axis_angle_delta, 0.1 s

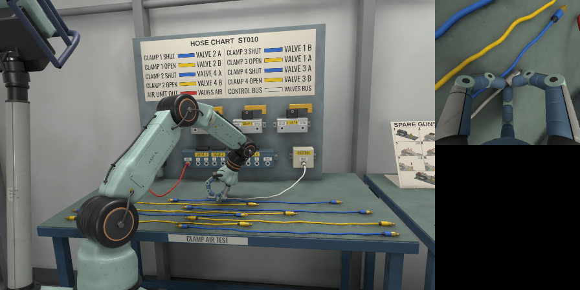R 460 -192 7, 3 50 -87, 88 40 26, 11, tips 0 -12 132, 16 8 131, -9 6 133. Base. Camera -706 -402 463, 97 16 -19, 15 -99 -4

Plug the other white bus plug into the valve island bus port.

position: 0.1 0.1 -0.6; rotation: -0.83 0.51 0.22 0.1; gripper: 0.0; thumb: 0.0 0.9 -0.5; index: -1.4 -0.6 -0.8; middle: 1.4 -0.9 -1.1
